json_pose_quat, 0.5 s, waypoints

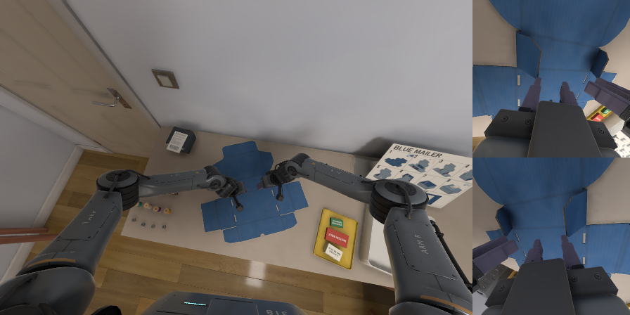R 415 -116 955, -10 32 -94, 29 -89 -34, 40. L 377 -5 955, 11 -32 -94, 30 -89 34, 40. Base. Head 5 69. Camera 216 5 1841, 36 3 -93, 9 -100 0
{"right": {"position": [0.415, -0.116, 0.955], "rotation": [0.170, -0.973, -0.156, 0.025], "gripper": 0.040}, "left": {"position": [0.377, -0.005, 0.955], "rotation": [0.172, 0.972, 0.157, 0.029], "gripper": 0.040}, "base": [0.000, 0.000, 0.000], "head": [0.089, 1.199]}

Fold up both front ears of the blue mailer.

{"right": {"position": [0.338, -0.206, 0.950], "rotation": [0.118, -0.980, -0.158, 0.019]}, "left": {"position": [0.263, 0.022, 0.950], "rotation": [0.116, 0.981, 0.155, 0.017]}, "head": [0.092, 1.199]}
